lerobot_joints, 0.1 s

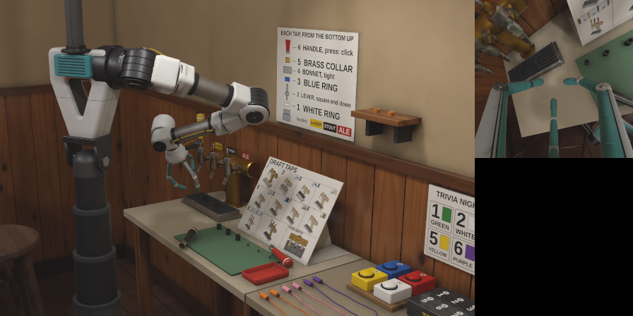R joints 66 47 -123 136 10 -85 -72, 425 -141 171, 52 -8 -85, -85 -5 -52, 49, tips 0 -31 199, 27 15 200, -27 15 200. Torso joints 528. Base. Camera -1595 -1310 882, 87 42 -25, 43 -90 0
{"j1.pos": 65.6, "j2.pos": 46.7, "j3.pos": -122.6, "j4.pos": 135.6, "j5.pos": 10.2, "j6.pos": -85.2, "j7.pos": -72.5, "grip.pos": 28, "thumb_x.pos": 0.0, "thumb_y.pos": -31.1, "thumb_z.pos": 199.3, "index_x.pos": 26.8, "index_y.pos": 15.3, "index_z.pos": 199.6, "middle_x.pos": -27.1, "middle_y.pos": 15.3, "middle_z.pos": 199.6, "t1.pos": 528.2, "forward.pos": 0.0, "left.pos": 0.0, "turn_left.pos": 0.0}

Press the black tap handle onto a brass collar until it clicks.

{"j1.pos": 66.1, "j2.pos": 52.8, "j3.pos": -124.1, "j4.pos": 136.3, "j5.pos": 18.1, "j6.pos": -75.0, "j7.pos": -79.5, "grip.pos": 28, "thumb_x.pos": 0.0, "thumb_y.pos": -30.2, "thumb_z.pos": 199.5, "index_x.pos": 26.9, "index_y.pos": 15.3, "index_z.pos": 199.7, "middle_x.pos": -26.7, "middle_y.pos": 14.9, "middle_z.pos": 198.8, "t1.pos": 528.2, "forward.pos": 0.0, "left.pos": 0.0, "turn_left.pos": 0.0}
